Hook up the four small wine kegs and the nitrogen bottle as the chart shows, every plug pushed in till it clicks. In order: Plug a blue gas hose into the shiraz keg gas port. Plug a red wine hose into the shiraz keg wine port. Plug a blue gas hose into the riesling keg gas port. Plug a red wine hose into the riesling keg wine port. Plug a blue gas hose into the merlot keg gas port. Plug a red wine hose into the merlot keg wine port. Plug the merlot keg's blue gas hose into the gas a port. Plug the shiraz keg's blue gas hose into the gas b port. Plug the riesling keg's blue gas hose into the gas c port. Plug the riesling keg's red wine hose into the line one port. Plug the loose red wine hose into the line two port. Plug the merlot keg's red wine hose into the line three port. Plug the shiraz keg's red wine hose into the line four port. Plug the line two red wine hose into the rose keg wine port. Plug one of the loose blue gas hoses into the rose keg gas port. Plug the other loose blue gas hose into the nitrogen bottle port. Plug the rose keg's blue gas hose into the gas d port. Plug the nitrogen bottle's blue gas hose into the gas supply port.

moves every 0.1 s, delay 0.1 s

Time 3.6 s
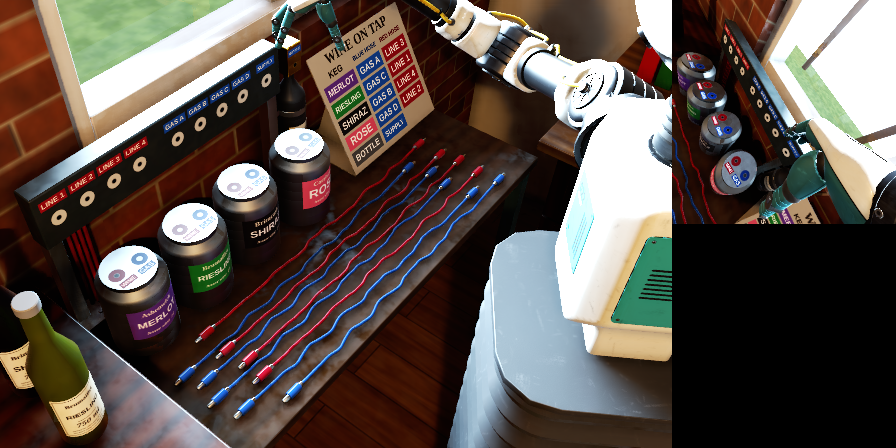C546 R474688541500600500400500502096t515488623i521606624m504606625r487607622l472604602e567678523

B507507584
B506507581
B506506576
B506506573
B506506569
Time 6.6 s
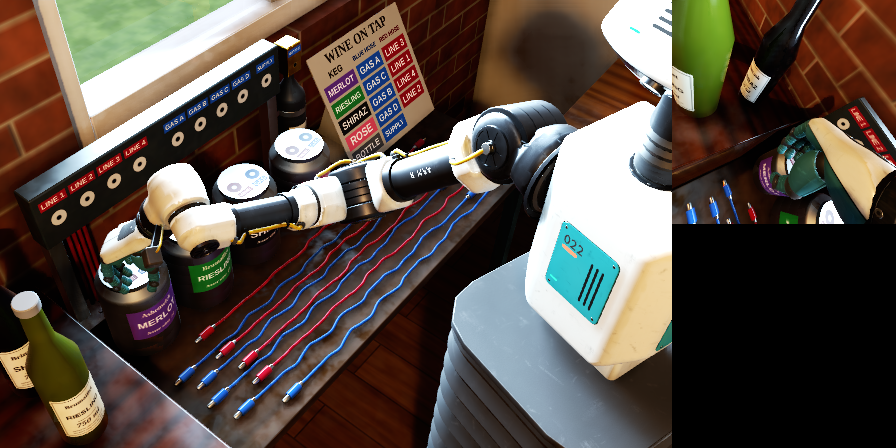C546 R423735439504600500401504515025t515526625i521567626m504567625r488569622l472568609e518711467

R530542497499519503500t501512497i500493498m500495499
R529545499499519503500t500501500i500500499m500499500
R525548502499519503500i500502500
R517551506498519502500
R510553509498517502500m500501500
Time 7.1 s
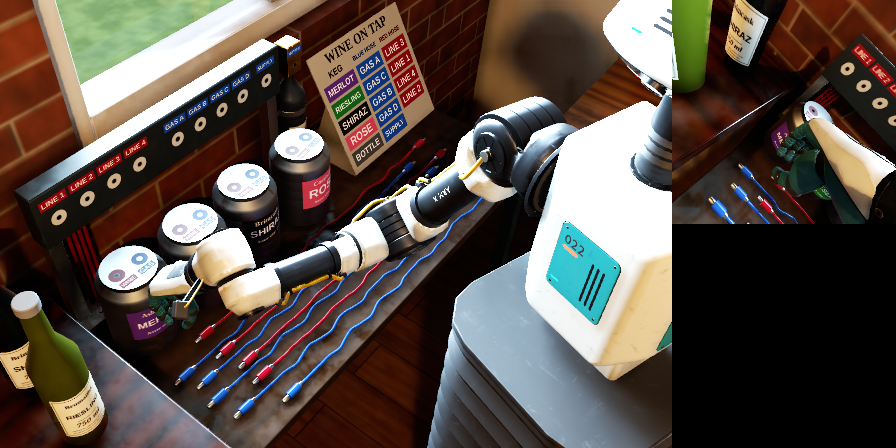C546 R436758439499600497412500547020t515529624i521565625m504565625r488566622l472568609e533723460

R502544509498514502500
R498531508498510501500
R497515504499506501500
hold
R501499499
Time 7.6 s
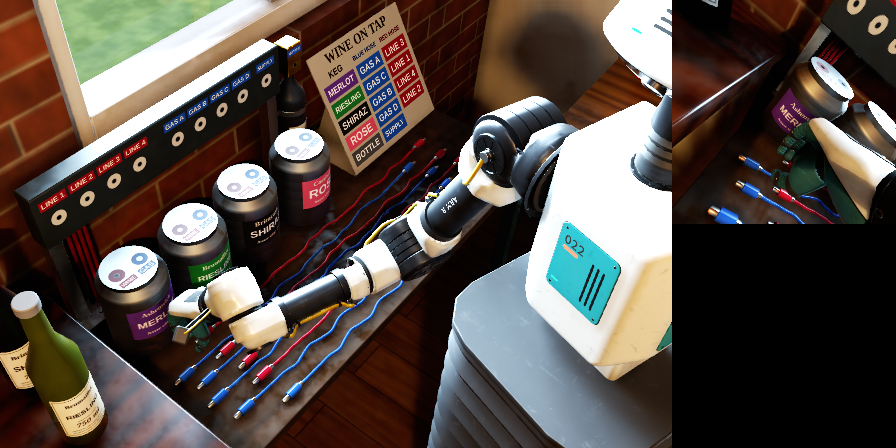C546 R437775442496600495422500562022t515528624i521565625m504565625r488566622l472568609e535725455

hold
hold
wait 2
R501497499
hold
hold
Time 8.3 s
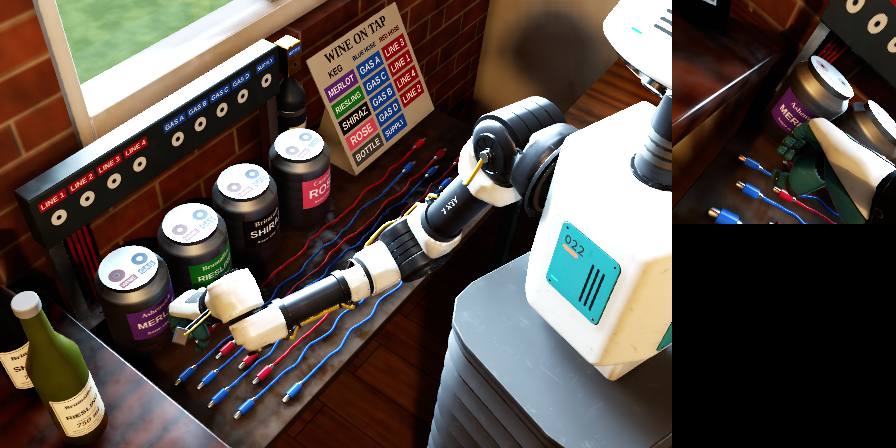C546 R437775442496600495422500562022t515528624i521565625m504565625r488566622l472568609e535725456

R501498499
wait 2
R495514494
R491529490500499500500
R490534488
R493528491
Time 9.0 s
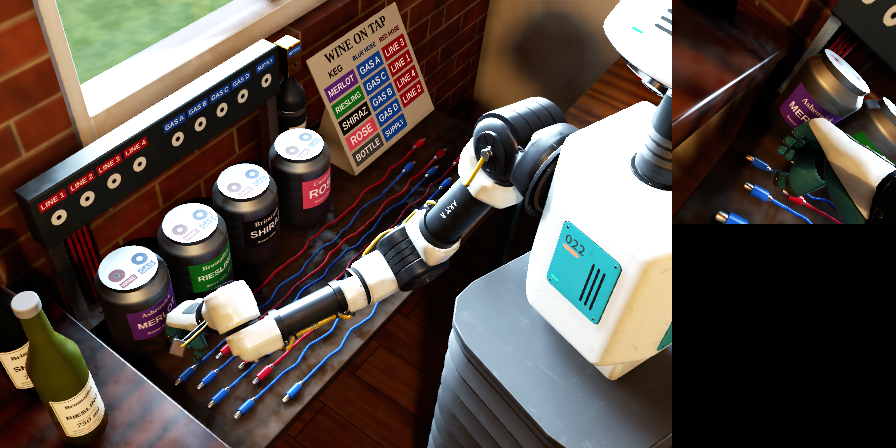C546 R434784440496600495421500562022t515528624i521565625m504565625r488566622l472568609e533726449

R496522495
R499518498
R501512500
R501507500
R501504500
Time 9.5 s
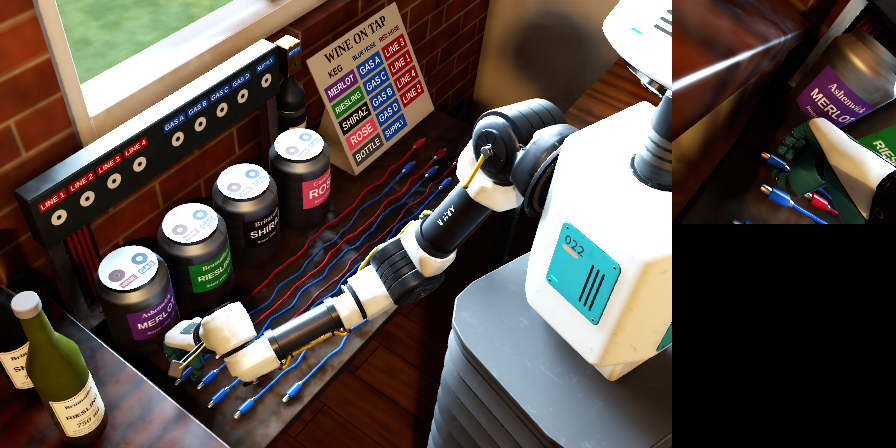C546 R433792438496600495421500562022t515528624i521565625m504565625r488566622l472568609e531726444

hold
hold
Rt500505500i500496500m500496500r500495500l500495500
hold
Ri500496500r500494500l500495500
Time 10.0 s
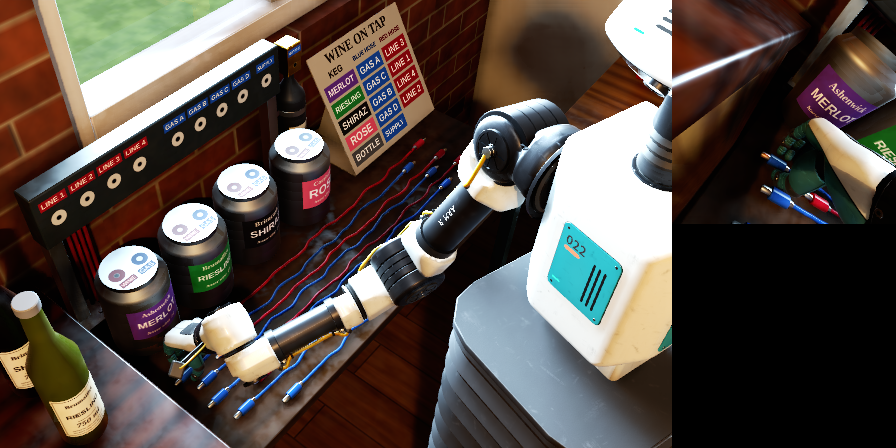C546 R433792438496600495421500562018t514529625i521562625m504561625r488561622l472563609e531726444

Rt501506499i500496500m500496500r500494500l500495500
Rt501507499i500496500m500496500r500494500l500495500
Ri500496500m500496500r500494500l500495500
Rt500502499i500499500m500501500r500497500l500496500
Rt501506498i500499499m500501500r500499500l500498500
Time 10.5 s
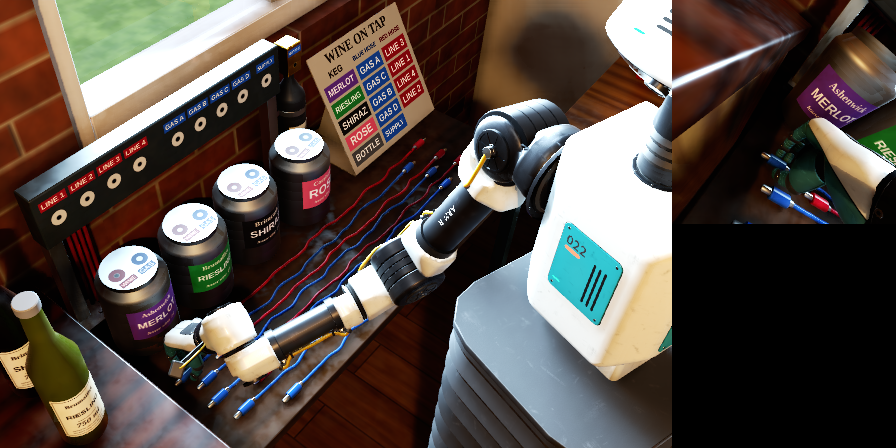C546 R433792438496600495421500561013t515530625i521559626m504558625r487554622l472557609e531726444

Rt501511497i500497498m500499499
Rt501512497i500496498
Ri500496499
hold
hold
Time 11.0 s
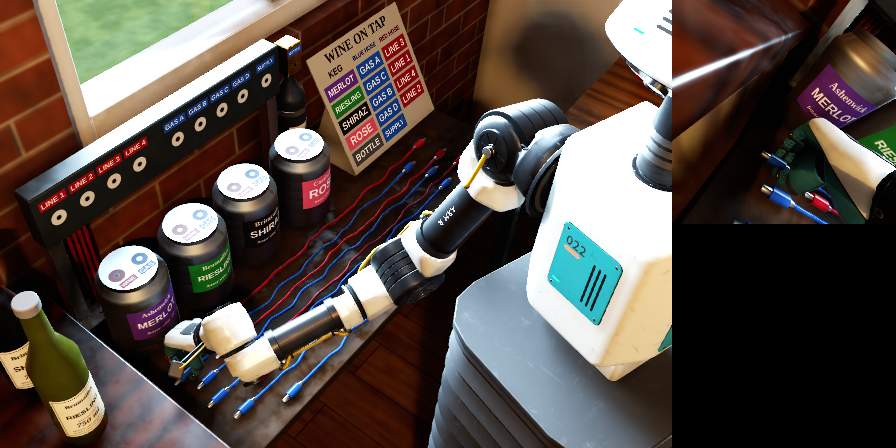C546 R433792438496600495421500562012t515532624i521559625m504559624r487554622l472556609e531726444

hold
R502498500t502517495i499492498m500497499
R502493500t503526490i499487495m500494498
R501483500t503528488i499485494m501493497
R500472499t503528489i499484494m501492497l500499500
R501465499t503527489
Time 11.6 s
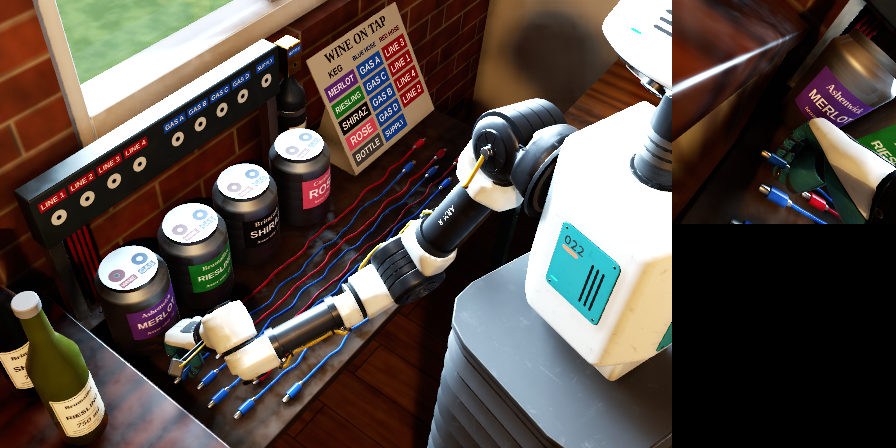C546 R433787438496600495421500562010t515535624i521559625m504559625r487555622l472556609e532726446

R501465499m500491497r500498499
R501476499t503528488i499483493m500490496r500497499l501499500
hold
Rt502521492i499486495m501492497
Rt502520493l500499500
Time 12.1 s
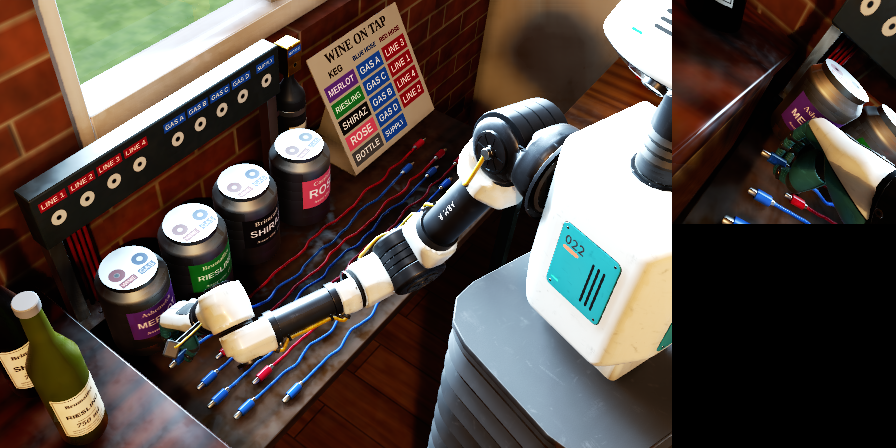C546 R433778438496600495421500562009t515535624i522560626m504559626r487555622l473555609e532726449

hold
hold
R508487498504499499500
R517477497509498499500
R528467500515498498500
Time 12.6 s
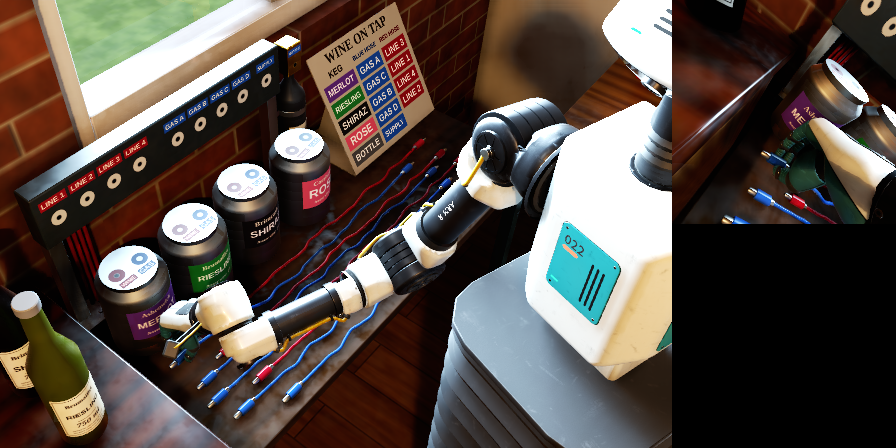C546 R435775438496600498421498561010t515535624i522560626m504559626r487554622l473554609e534726449

R535465506518498498500t502524491i498485495m500492497r500497499
R535465515519498497500t503526489i498484494m500491496
R532470524520498496500t503529487i498482493m501490496
R527474532520498495500
R523477535520499494500
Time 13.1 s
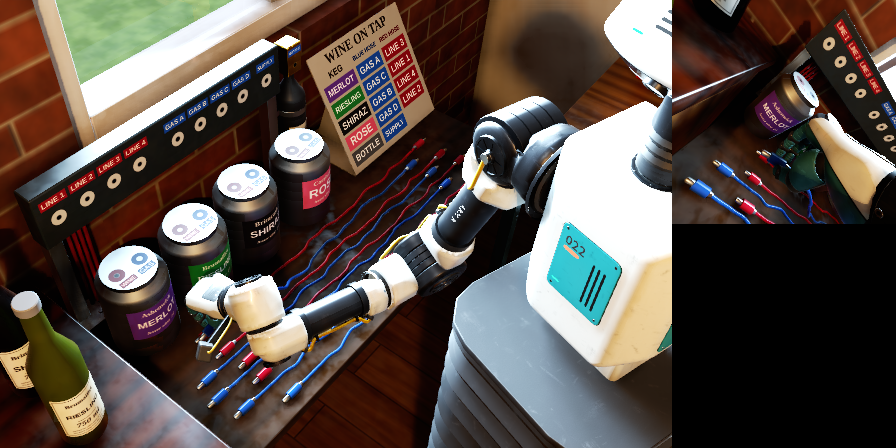C546 R450759446500596529418484555009t515535624i521560626m504559626r487553622l473554609e543728454

R520479537519499494500i499481493l500499500
R517480536519499493500
R513480537519499493500t503526490i499483494m500490496
R509480537519499493500t502521493i499485495m500491497r501498500
R506482537519500492500t502521492
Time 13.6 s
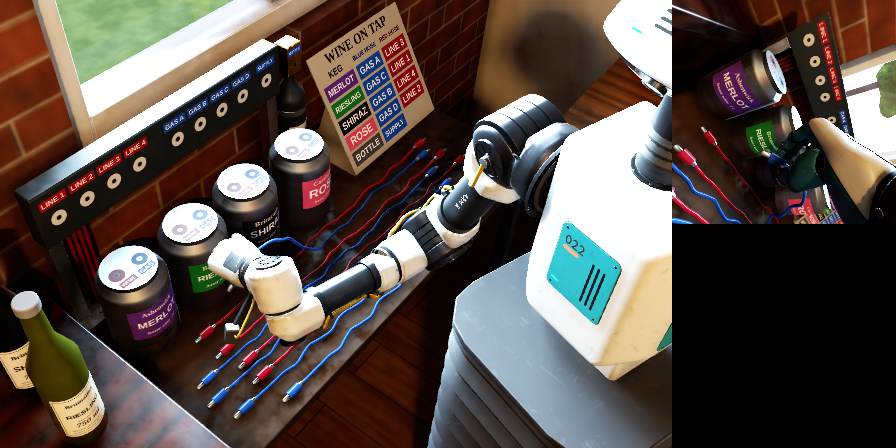C546 R459749466509581558415476547009t515535624i521560626m504559626r487553622l472553609e545724467

R503482537519500492500t502522492m501491496r501497500l500499500
R501482538518500491500i499484495m501490496
R500482538518499491500
R499483539517499490500
R498483540517500490500
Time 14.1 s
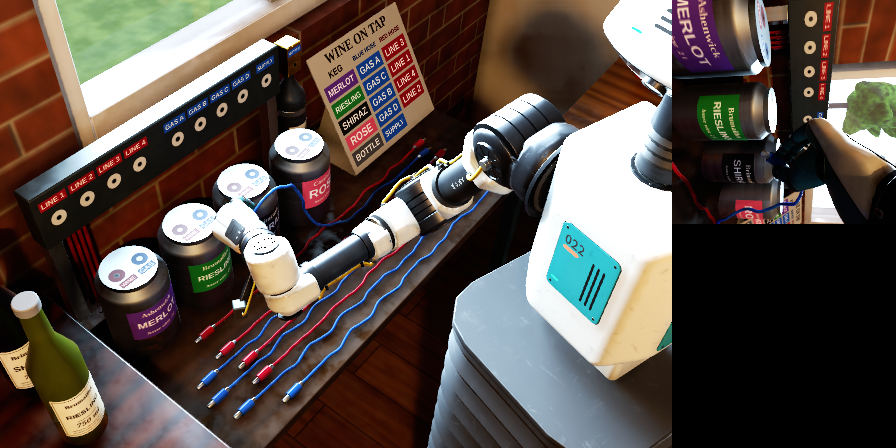C546 R460740487518557580411476538009t516534625i521559627m504558627r488551623l472552609e542715480

R497484541517500489500
R497485542517499489500
R497488543516499488500
R498491543515499488500
R499498542515498487500
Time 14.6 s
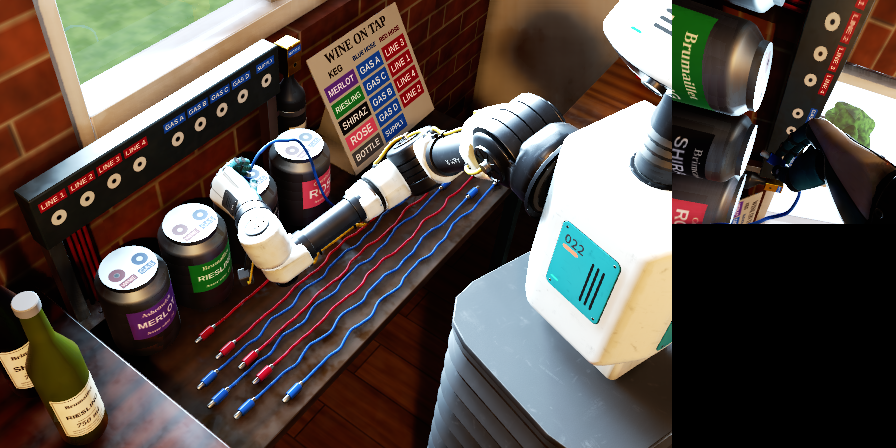C546 R459732509526528592406484531009t516534625i521559627m504558627r488551622l472552609e539703492

R500503538514497487500
R501508529511497488500
R502509517507497492500t502525491i499483494r500499499l500499500
R502506507504498495500t502524491i499484494
hold
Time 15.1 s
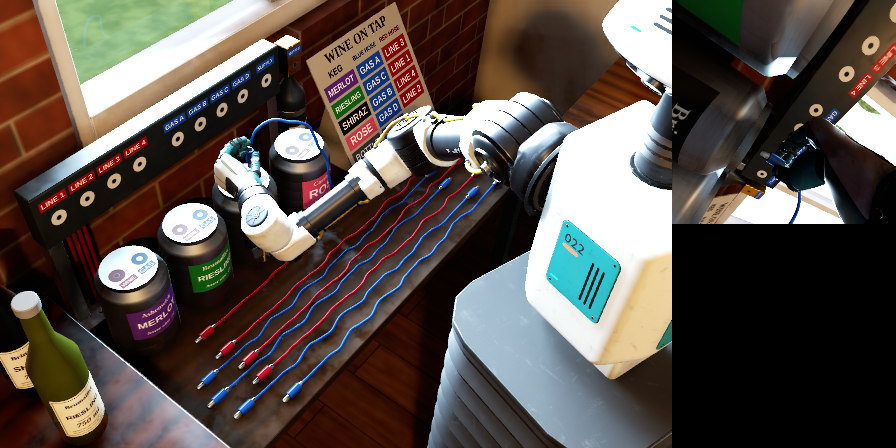C546 R459734525525506597403496525009t516534625i522559627m504558627r488550622l472551609e541701495

hold
hold
hold
hold
hold
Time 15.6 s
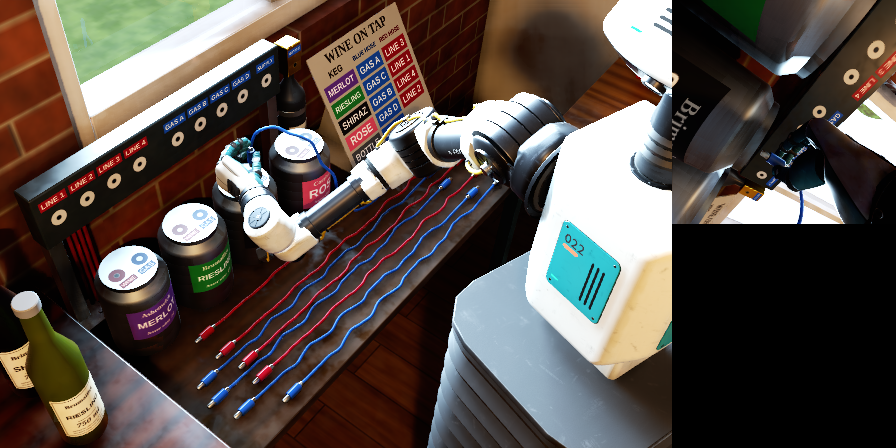C546 R459735525525505597403497525009t516534625i522559627m504558627r488550622l472551609e541701495

hold
hold
R500500498500493499500
R502501498499487499500
R504502499499483498500
R504501499499483498500
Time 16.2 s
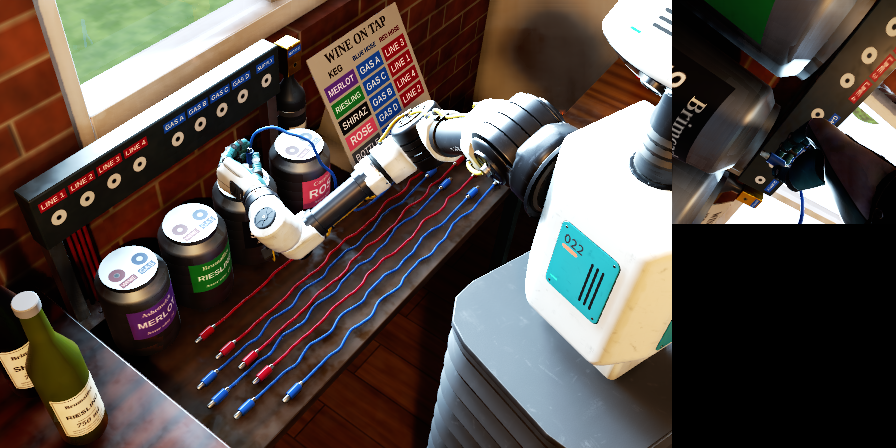C546 R459735525514505599401498514009t516534625i522559627m504558627r488550622l472551609e543694500

R503502499499483497500
R502503498499485498500
R501504498499490498500
R500505499
R500505499
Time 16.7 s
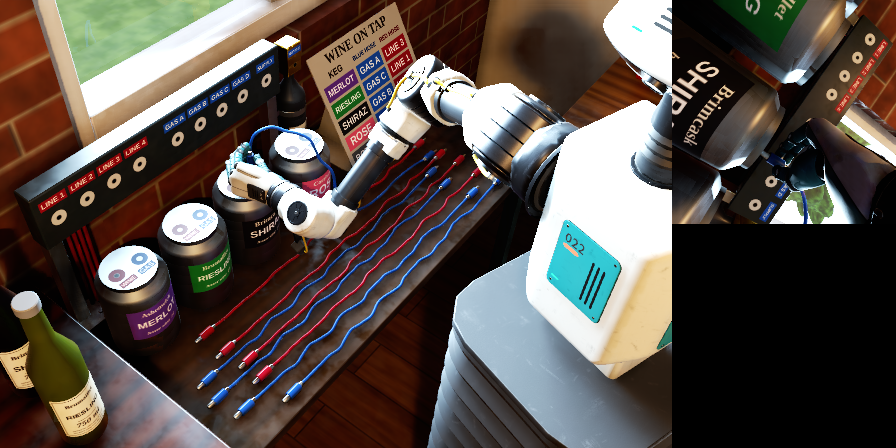C546 R460738524490507599401502490009t516534625i522559627m504558627r488550622l472551609e544683507

R500505499
R500505499
R500504499
R500503498
Rt502527489i499483493m500490495r500498500
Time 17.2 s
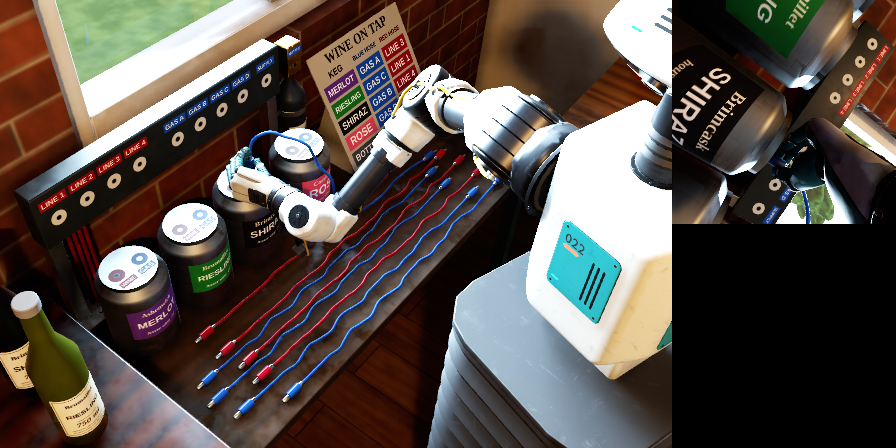C546 R460741525490506599400502490009t515534625i521559627m504558627r488550622l472551609e547688505

Rt503530488i498481493m500489495
Rt503532486i498480492m501488495
hold
Rt505536483i499478490m502487494
R501503499500500502500t506540480i498475489m501485493
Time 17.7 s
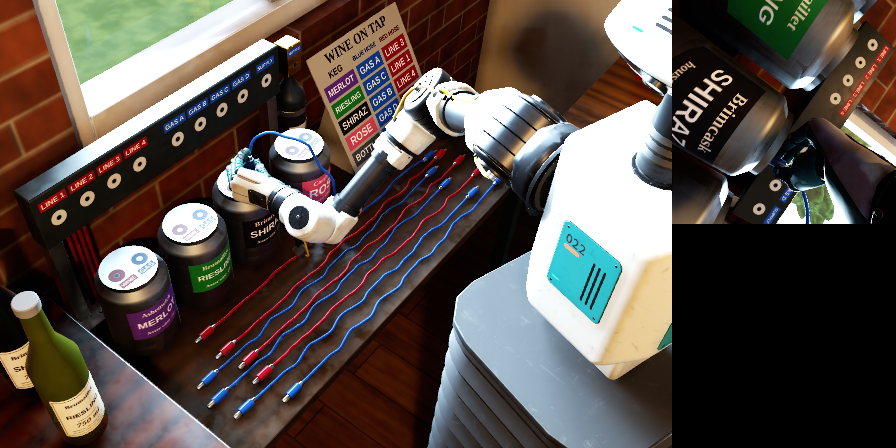C546 R460741525490506599400502490009t515534625i522558627m504558627r487550622l472551609e547688505

R501507499500500504500t506541478l500499500
R502510499500501505500i498475488
R501510499499500505500t506541478i498474488m502484492r501493497
R501511499499500504500
R502512499498500503500
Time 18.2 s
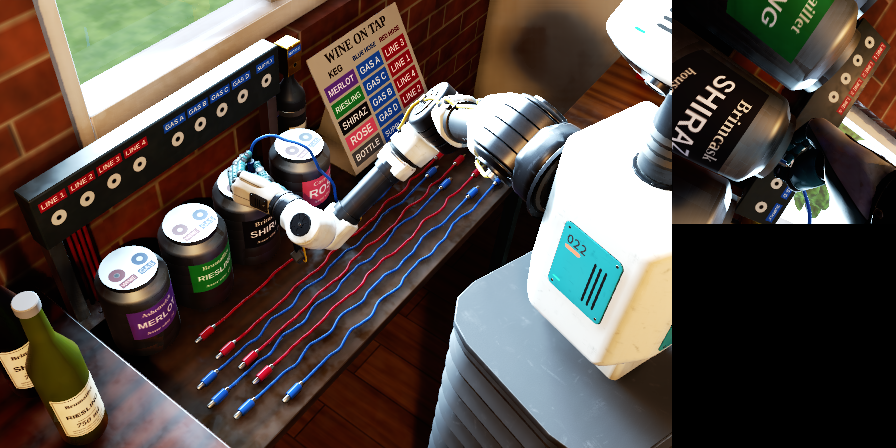C546 R460743524490504599401494490008t513535625i521558627m504559628r487550623l472550609e550696501

hold
hold
hold
R500502499499500500500t507539481i498477489m499485492r502495497l500501500
R499496498500500500500t505523491i499489495m499494496r501503499l499506501
R499495497t503501498i500503498m499506499r500510499l499514501
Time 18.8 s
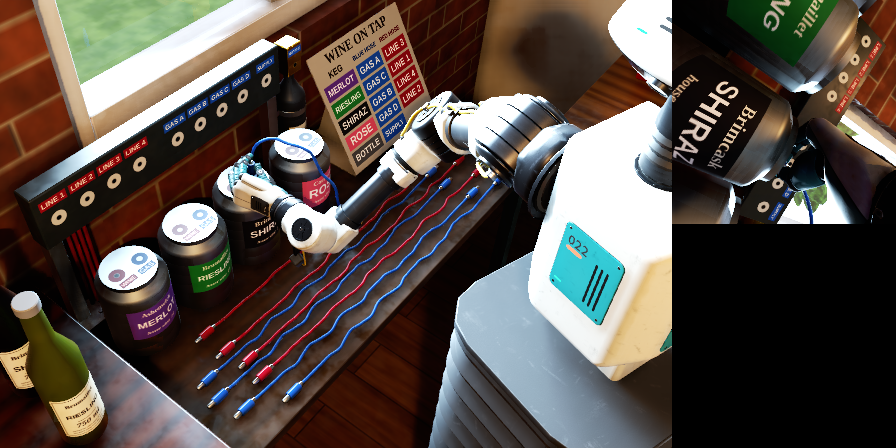C546 R460744524490503599401492490009t513534625i521558626m503559627r487552622l472552609e550696500

R500494493t502491500i500509499m501509499r500513499l500516500
R501494485t502491500i500510499m500509499r501512499
R502493478t501492500m500504499r501510500l501507499
R503491471t500497500i500502500r500505500
R504488467499500501500t499500500
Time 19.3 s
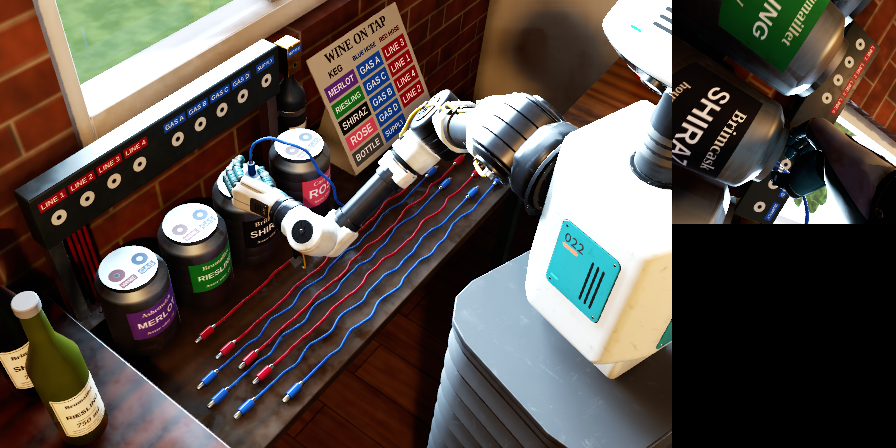C546 R460741517490504599401491490028t515525624i521569625m504568625r488568621l472569609e551698500

R503489467494501504500t500501500l500501500
R502493470487503508500
R501497473483504510500
R501500475483504510500
R500502476483503509500
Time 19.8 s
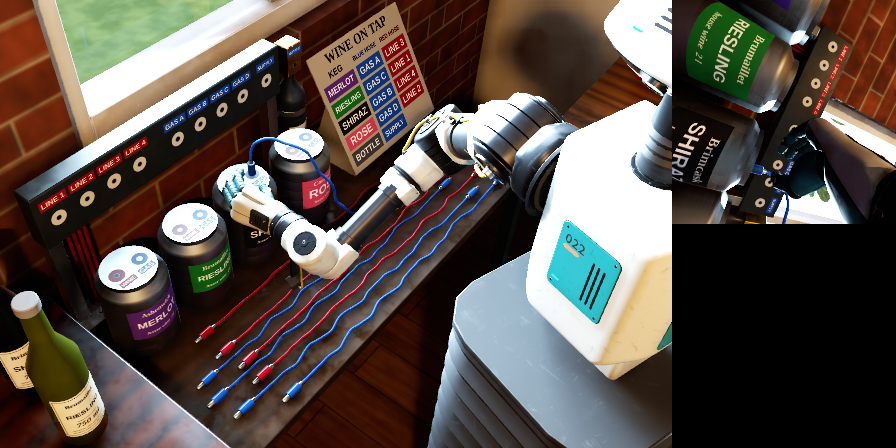C546 R462740503492523597403478497027t515526624i521568625m504568625r487568621l472570609e552703496

R500503478482503508500
R499505478481504508500
R498506478482504508500
R498508478482504508500
R498508478482504507500
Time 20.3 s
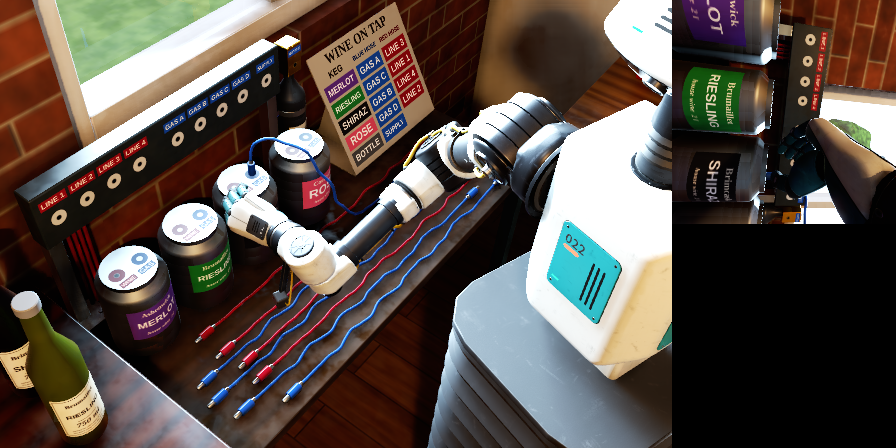C546 R461743493493549587406466511027t515526624i521568625m504568625r487568621l472570609e553709490

R497508478481504507500
R496507478481505507500
R496507478481505506500
R495508478481505506500
R495509478481506506500
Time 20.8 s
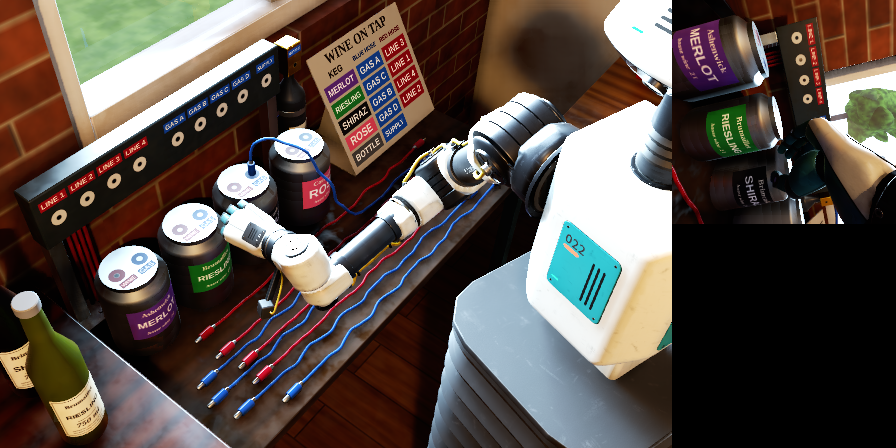C546 R460749482492574567412463530027t515526624i521568625m504568625r487568621l472570609e552714485

R494509478481506505500
R493510478481506504500
R492512478482507504500
R490514479481508503500
R489517480481507502500
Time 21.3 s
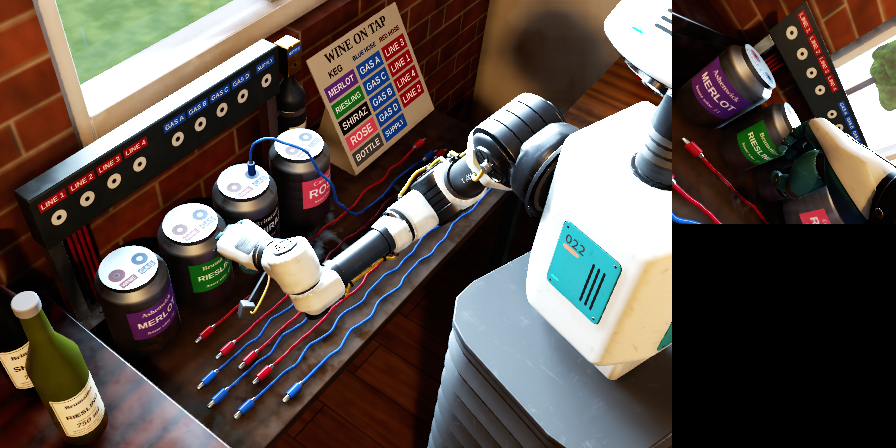C546 R456756470491591541420469552027t515526624i521568625m504568625r487568621l472570609e549718478

R486519484481507502500
R484523488481508501500
R481526495482509501500
R480528501482509500500
R484525504485507500500
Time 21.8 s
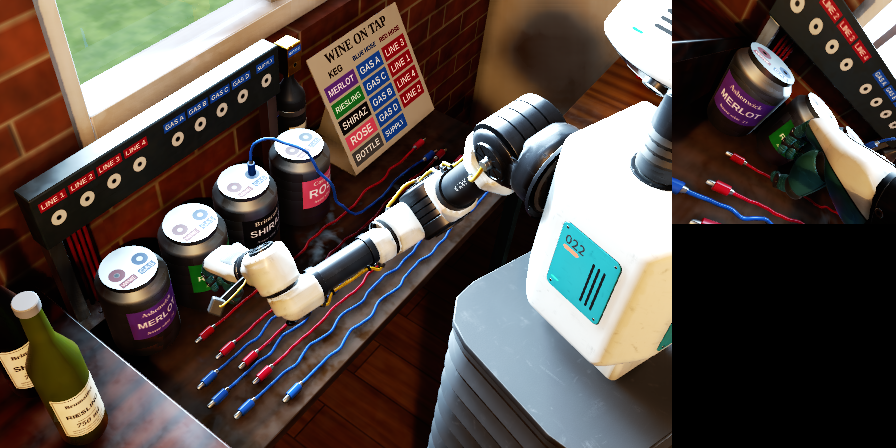C546 R448768463493599511429487570027t515526624i521568625m504568625r487568621l472570609e543719474

R488518505489505501500
R495509503495503501500
hold
hold
hold
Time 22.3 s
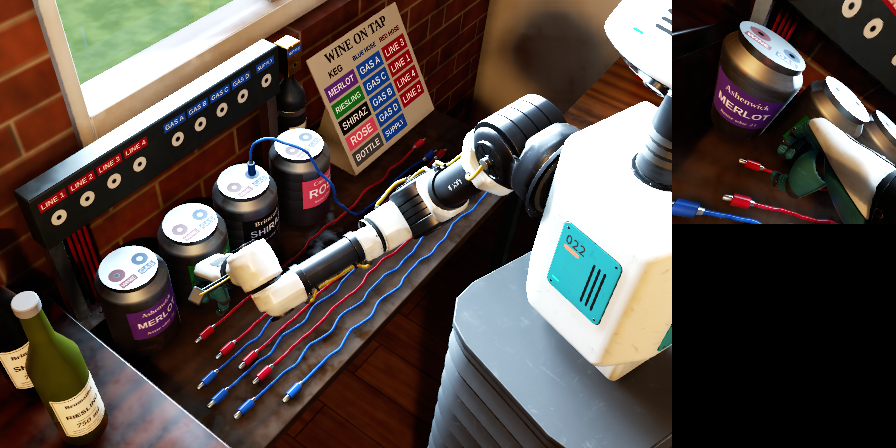C546 R444775464492600499434496575026t515526624i521568625m504567625r487567621l472570609e540718474

R495516498499500499500r500501501
R491530494
R490535493
R492528494500499499500
R496522496
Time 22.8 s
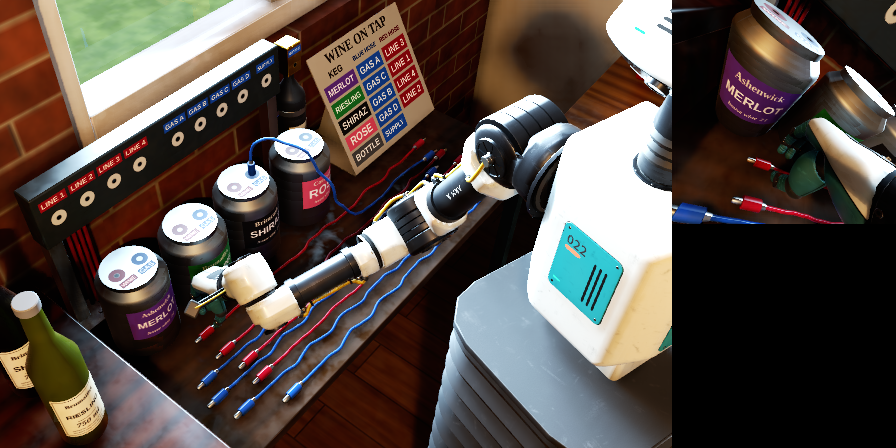C546 R441785463493600498434497575027t515526624i521568625m504568625r487567622l472570609e538723464

R499519498r500502500
R501511498499500500500r500500499
R503505497498500499500
hold
R502499498498500498500
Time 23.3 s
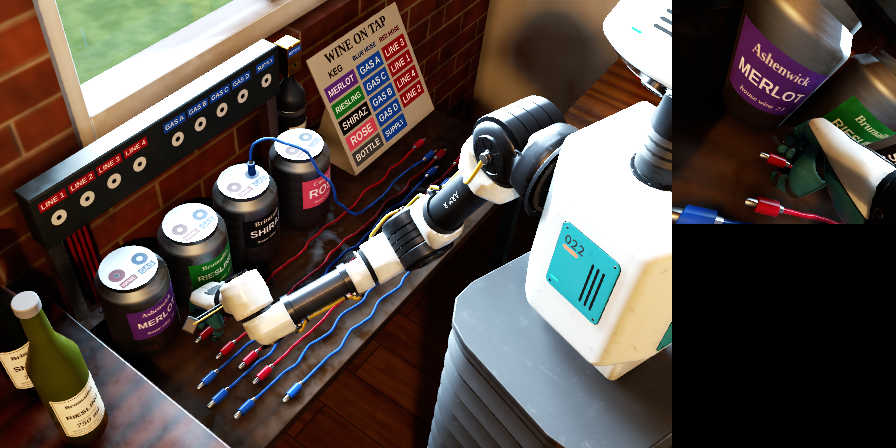C546 R441792461494600496434499575027t515526624i521568625m504568625r487568621l472570609e537724461

R502500499499500499500m500499500
R501500499
R501502499
R501504499
hold
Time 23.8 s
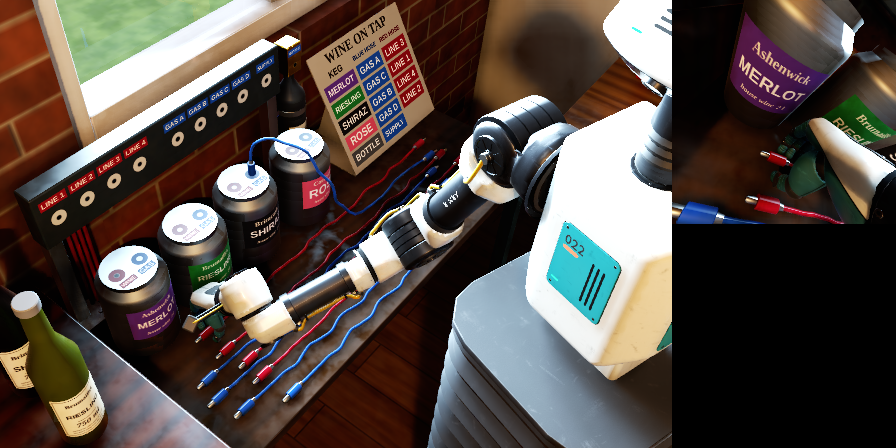C546 R441792461495600496434500575027t515526624i521568625m504567625r487568621l472570609e537724461

Rm500500501
Rt500504500i500499500
Rt501509498i500496499m500499500
Rt501514497i500494499m500497500
Rt501510497m500498500
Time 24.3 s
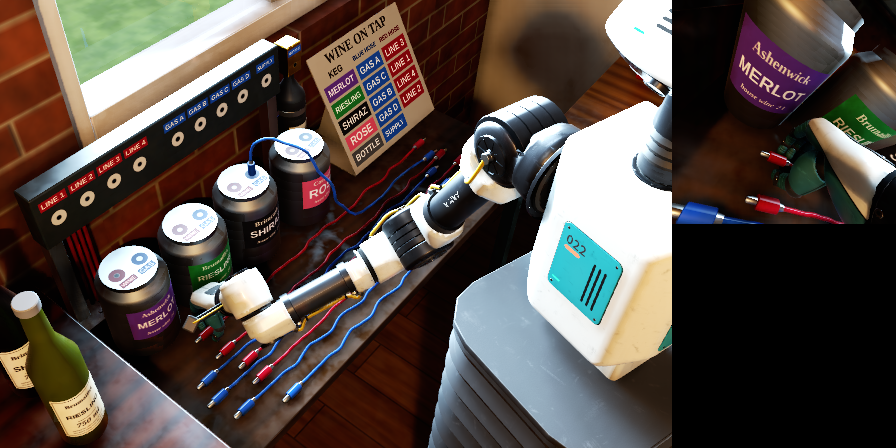C546 R441793462495600496434500575014t516535622i521564624m504566624r487568621l472570609e537724461

R502502498t500499500i500501500m500500501r500501500l500501500
R502501498t499491502i500504501m500502501l500502500
R502501498t499489502i500505501m500503501r500502500
hold
Rt500495501m500503502
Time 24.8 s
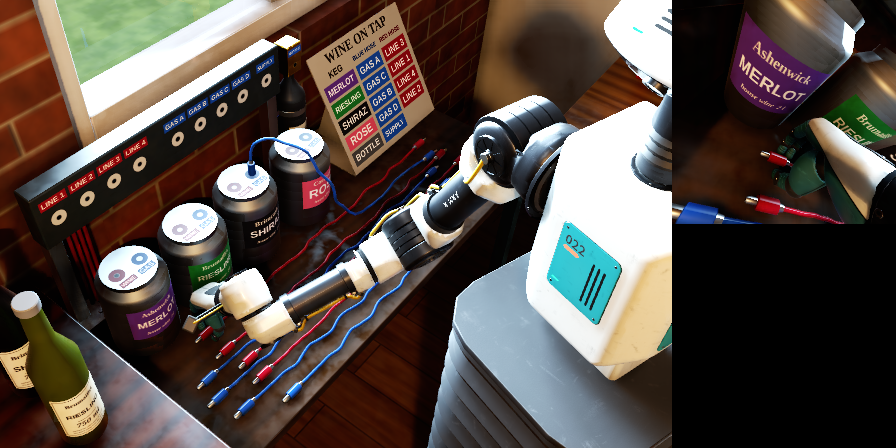C546 R441792461495600496434500575026t515527624i521567625m504568624r487570621l472571609e537724461

Rt500496501i500503500
Rt500503500i500496500m500498501r500496500l500495500
R501503499t500504500m500497501
R501504499t500505500m500496501r500496500l500495500
Rt500504500i500495500m500496501r500496500l500495500
Rt500504500i500495500m500496500r500496500l500495500
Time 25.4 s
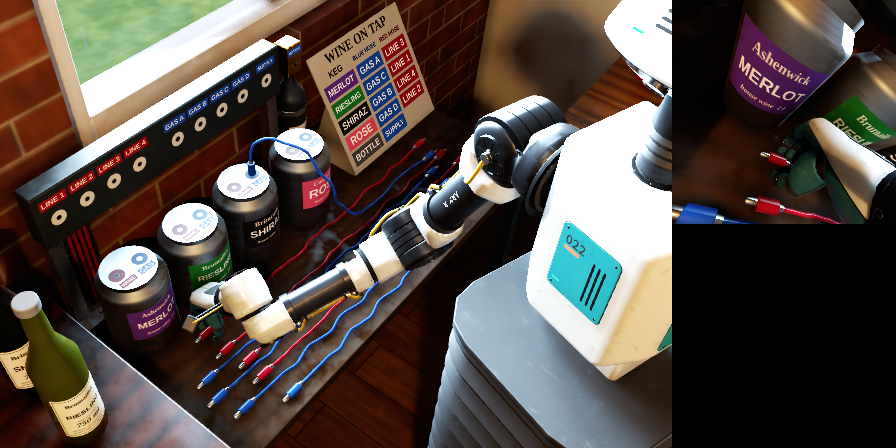C546 R441792462495600496434500575021t515528624i521564625m504565625r487566621l472566609e536724461

Rt500505500i500495500m500495500r500496500l500495500
Rt500505500i500495500r500496500l500495500
Rt500505500i500498500m500496501r500496500l500495500
R502502499t500499500i500500499m500496501r500496500l501495500
R502499499m500495500r500495500l501494500
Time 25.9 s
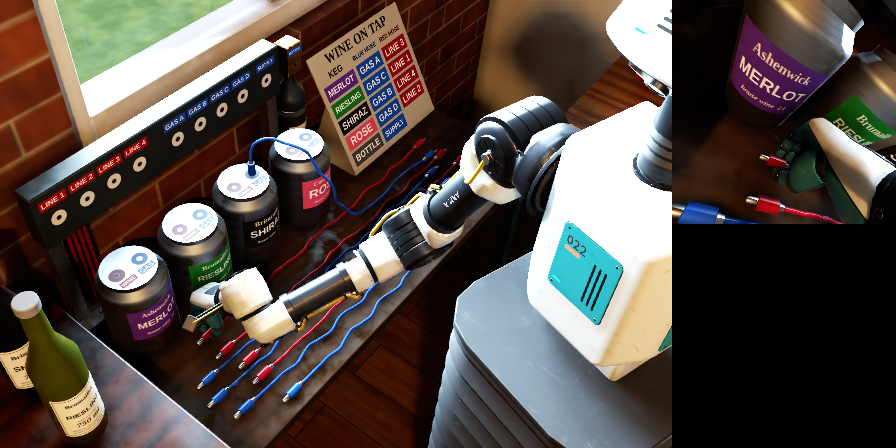C546 R441792461495600495434500575013t515532625i521559626m504560625r487560622l472558609e537724461

R502491499t500507498i500495499m500499499r500494500l500498500
R502480499t501518495i499491498m501498498r500495500
R500469499t502526491i499486496m501496497l500501500
R500463499t502523492i499487496
R500469499t502523491i499486495
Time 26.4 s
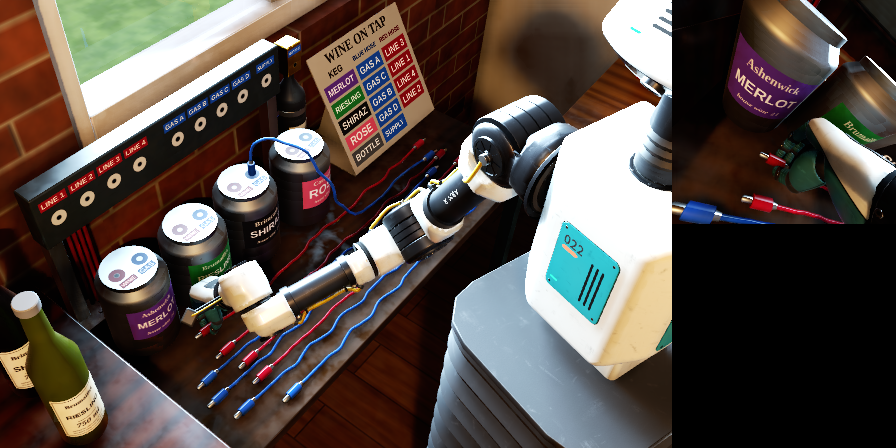C546 R441782461495600495434500575009t515535624i521559626m504559625r487555622l472555609e537722467

R501483499t502524491i499484494m500494498l500499500
Rt503525490r501497499
Ri500483494
R500498499t503526490m501493497
R500498499r500497499
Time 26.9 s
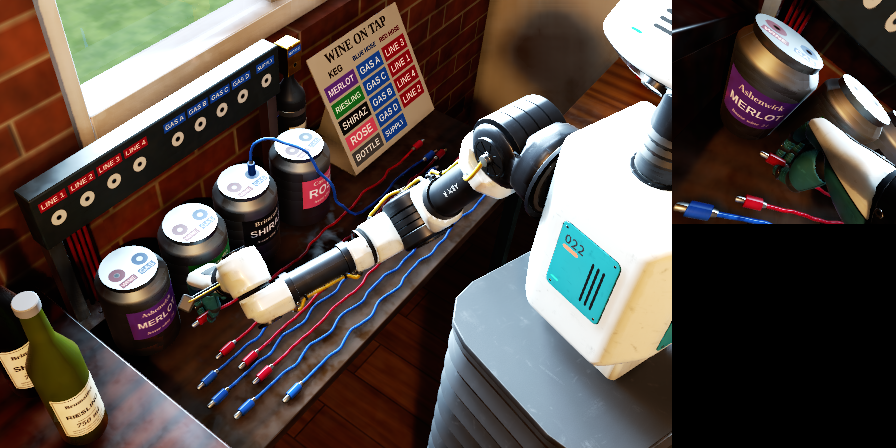C546 R441778461495600495434500575009t516535624i522559626m504558625r487555622l472554609e537721469

R502495498502499499500
R508487496506498499500t502526489i498482493m500492497r501495498l500499500
R515476493510497498500
R522465493515496497500t502528488i497481492r501495498
R523459496517495496500t502530487i497480492m500491496
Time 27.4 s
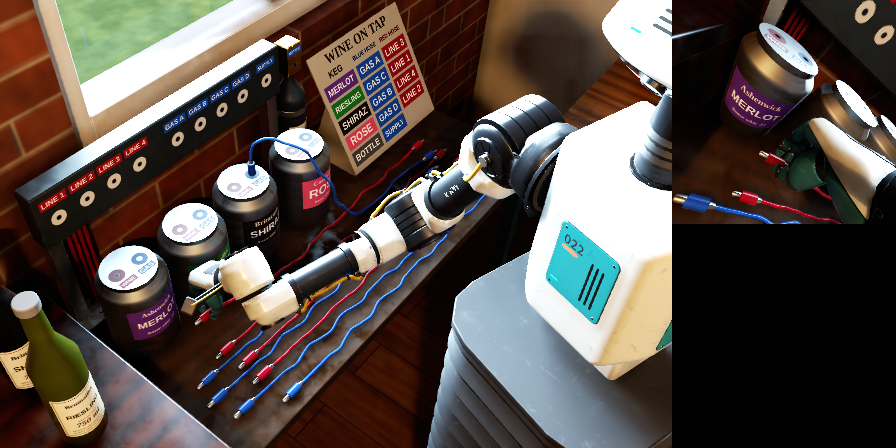C546 R445772460497600505432495573008t516536624i523560627m504558626r488553622l472553609e540721469

R520459502518495496500
R513461510519495495500i499479492
R506466517519495495500l500499500
R501470521519495494500
R500474524519495493500
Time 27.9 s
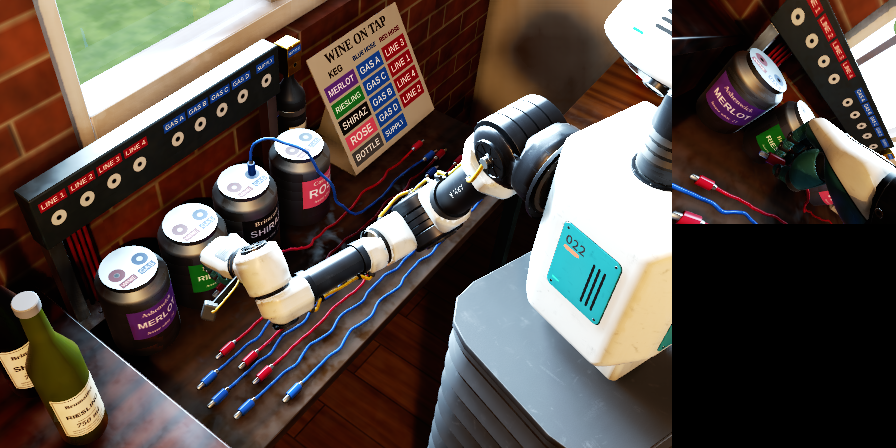C546 R452753466503593535425479562008t516536625i523559627m503558626r488551621l472552609e541720471

R499475525519496493500
R500477524518496493500
R500478523518497492500
R501480522518497492500
R500482522518497492500
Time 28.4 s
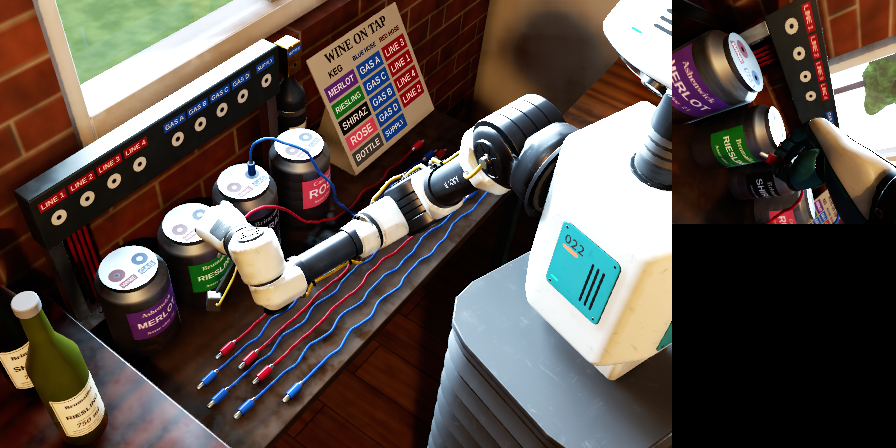C546 R452741479510577563417471548008t516536625i523559627m504558626r488551621l472552609e537716476

R500484523518497491500
R499485524518498490500
R498486525517499489500
R497488526517499489500
R496491528516498489500
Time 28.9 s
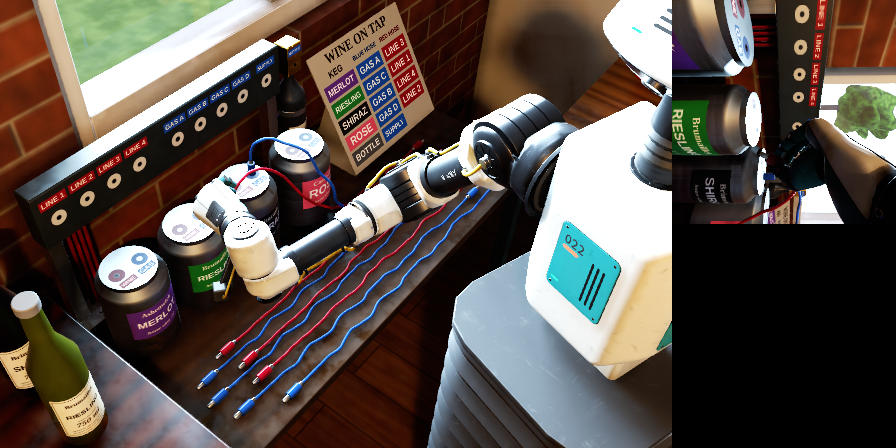C546 R452733493519552583411473537008t516536625i523559627m504558626r488549620l472552609e535713480

R496495529516498488500
R497497530515498487500
R498500530515498487500
R499502527514498486500
R501506523513498487500
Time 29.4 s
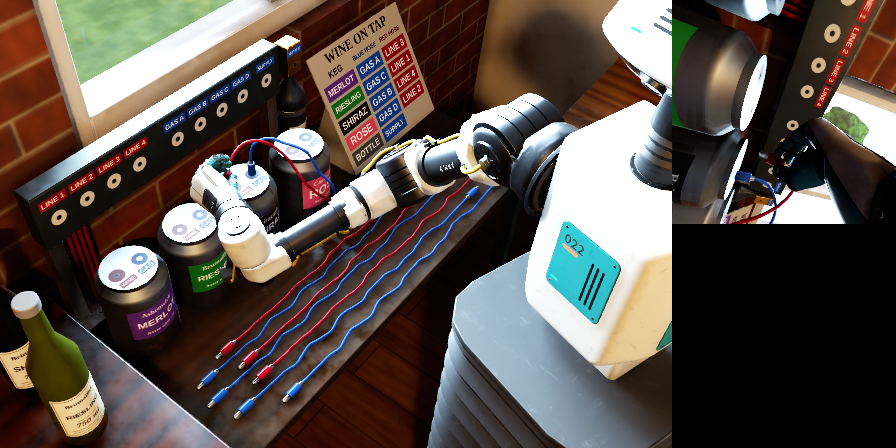C546 R450732510524521595405486527008t516536625i523559627m504558626r488549620l472552609e535709485

R502508516510499489500
R503508508506499492500
R501504502
hold
hold
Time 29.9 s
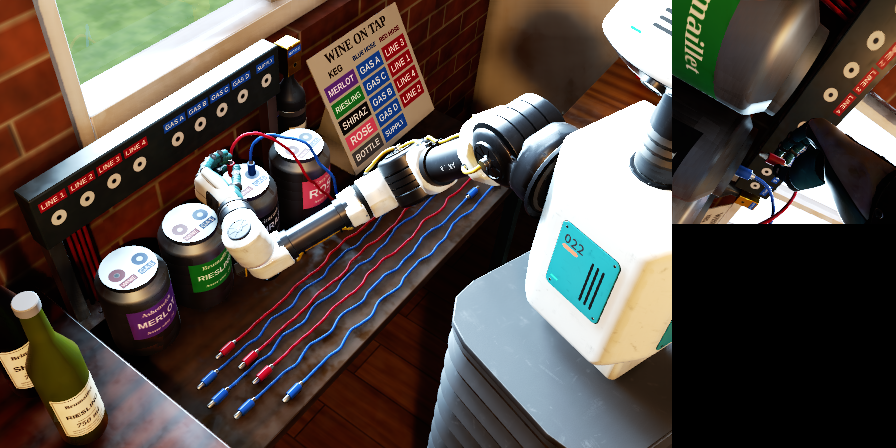C546 R451734515525508597403495525008t516536625i523559627m504558626r488549620l472552609e536710484

R501498499
hold
hold
hold
hold
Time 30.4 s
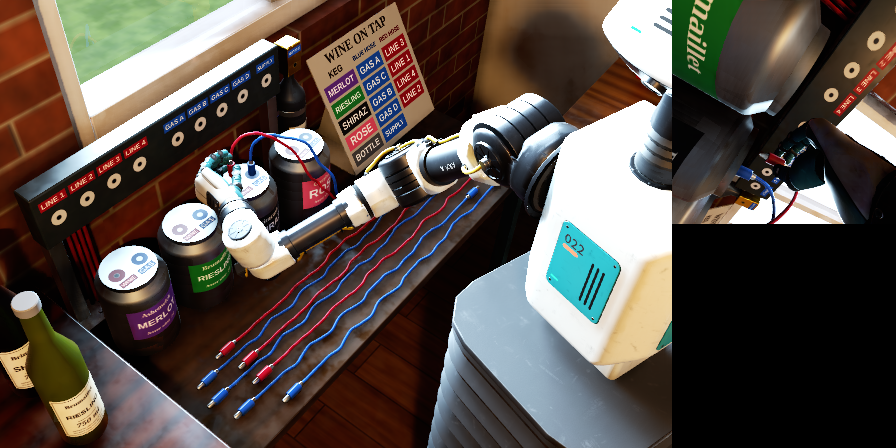C546 R451734515525509597403495525008t516536625i523559627m504558626r488549620l472552609e536710484

hold
R501500499501494501500
R503501498502487502500
R505502498502483502500
R505502498502483502500
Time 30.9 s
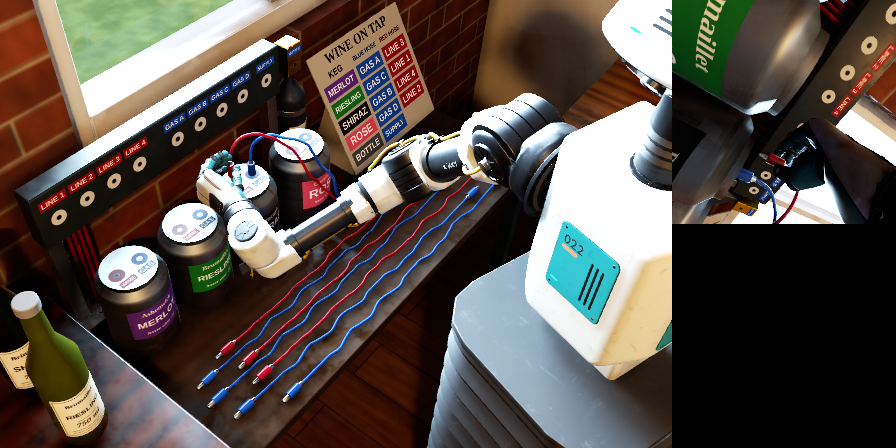C546 R451735514511507599401493511008t516536625i523559627m504558626r488549620l472552609e541706490

R505502499502483502500
R504503499502484502500
R502504499501490501500
R501505498
R500505498
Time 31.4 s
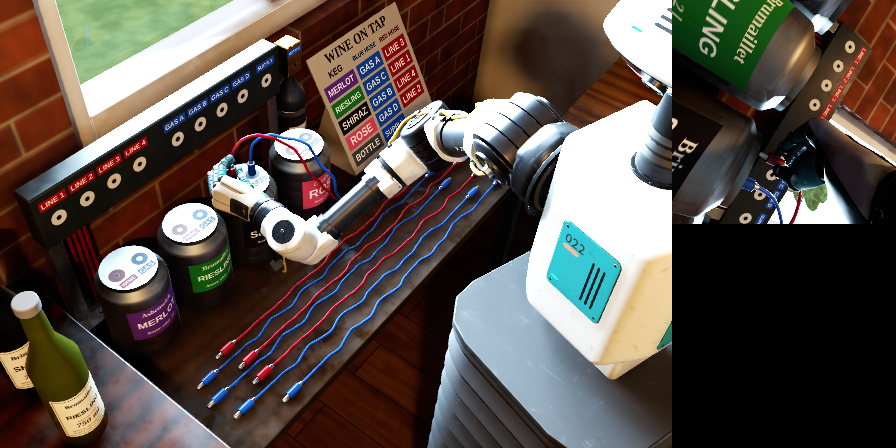C546 R452738514490505599401490490008t516536625i523559627m504558626r488549620l472552609e546700497

R499505498
R500506499
R500505499
hold
hold
